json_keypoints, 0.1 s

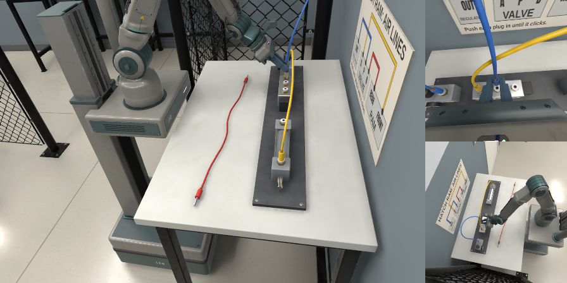R 564 147 989, 71 1 -70, 2 -100 0, 14. Base. Camera 586 -910 1542, -23 73 -64, 97 21 -11
{"arm": {"points": [478.1, 145.5, 1072.7, 563.3, 163.6, 988.5, 564.0, 130.1, 988.6]}, "base": [0.0, 0.0, 0.000]}

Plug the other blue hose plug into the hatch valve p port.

{"arm": {"points": [477.0, 145.8, 1068.4, 561.6, 157.3, 983.5, 562.0, 137.1, 983.5]}}
